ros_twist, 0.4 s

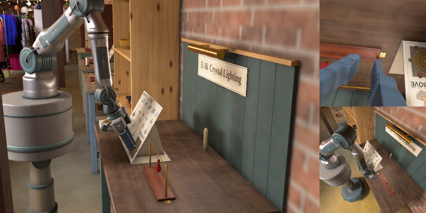R 335 -384 133, 43 -10 -90, 40 91 9, 25. Base. Camera -264 -1781 681, 45 86 -24, 89 -46 0

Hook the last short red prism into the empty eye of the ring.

twist: {linear: {x: -0.020, y: -0.236, z: -0.089}, angular: {x: -0.37, y: -0.33, z: 0.12}}
gripper: {position: 0.025}
cmd_vel: {linear: {x: 0.000, y: 0.000}, angular: {z: 0.000}}
